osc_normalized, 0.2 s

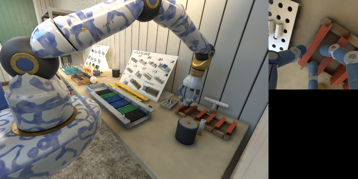R 631 -135 60, 0 13 -99, 1 -99 -13, 27, tips 0 -22 147, 18 11 147, -19 11 147. Base. Camera 60 -398 348, 59 71 -38, 78 -63 4

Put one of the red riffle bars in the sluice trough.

[0.002, 0.005, -0.089, 0.001, 0.001, -0.007, 0.62, 0.000, 0.000, 0.000, 0.000, 0.000, 0.000, 0.000, 0.000, 0.000, 0.000, 0.000, 0.000]
